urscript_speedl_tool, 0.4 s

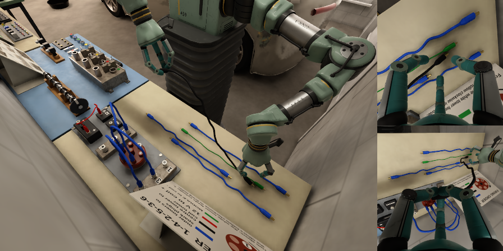R -75 373 525, 37 88 -29, 16 -37 -92, 8, tips 0 -10 143, 7 -1 141, -16 11 146. L 256 632 266, 17 97 -15, 75 -23 -62, 52, tips 0 34 147, 29 -17 146, -30 -17 147. Base. Camera 1535, 1 80 60, 100 -2 0

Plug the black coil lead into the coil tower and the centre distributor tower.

speedl(in_tool([0.081, 0.104, -0.069, -0.17, 0.13, 0.05]), a=5) # right
rq_move(255) # right
set_thumb([0.000, 0.000, 0.000]) # right
set_index([0.000, 0.003, 0.002]) # right
set_middle([-0.001, -0.003, 0.000]) # right
speedl(in_tool([-0.013, -0.007, 0.022, 0.00, 0.01, -0.02]), a=5) # left
rq_move(161) # left
set_thumb([0.000, 0.000, 0.000]) # left
set_index([0.000, 0.000, 0.000]) # left
set_middle([0.000, 0.000, 0.000]) # left
set_base([0.000, 0.000, 0.000])
